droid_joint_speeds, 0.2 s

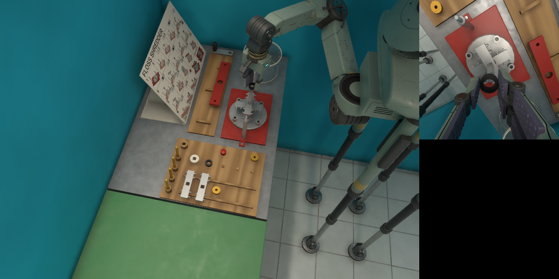R joints 76 108 -61 121 -59 104 -7, 567 -60 1009, 0 0 -100, 87 -50 0, 26. Torso joints 608. Base. Camera 534 832 2009, 11 -52 -84, -98 -21 0

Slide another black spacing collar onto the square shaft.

[0.04, -0.11, -0.12, 0.11, -0.14, -0.08, -0.01, 0.87, 0.000, 0.000, 0.000, 0.00]
